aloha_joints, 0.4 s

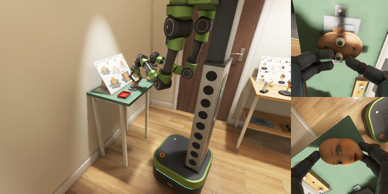R joints -8 3 110 -18 -77 -153, 533 -190 848, -1 0 -100, -94 34 1, 71, tips 0 -45 145, 12 43 146, -12 42 146. L joints -27 12 101 -23 -80 -145, 546 27 858, 0 0 -100, 98 17 0, 19, tips 0 19 129, 12 -18 131, -12 -17 130. Torso joints 604. Base. Camera -299 1049 1381, 52 -72 -46, -81 -59 1
[-0.479, 0.208, 1.756, -0.407, -1.392, -2.535, 0.15, 0.000, 0.019, 0.129, 0.012, -0.018, 0.131, -0.012, -0.017, 0.130, -0.144, 0.059, 1.912, -0.319, -1.352, -2.677, 0.56, 0.000, -0.045, 0.145, 0.012, 0.043, 0.146, -0.012, 0.042, 0.146, 0.604, 0.000, 0.000, 0.000]

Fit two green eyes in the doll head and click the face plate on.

[-0.453, 0.216, 1.880, -0.410, -1.519, -2.574, 0.30, 0.000, 0.032, 0.129, 0.012, -0.030, 0.130, -0.012, -0.030, 0.131, -0.144, 0.059, 1.912, -0.319, -1.352, -2.677, 0.44, 0.000, -0.019, 0.142, 0.012, 0.023, 0.143, -0.012, 0.023, 0.143, 0.604, 0.000, 0.000, 0.000]
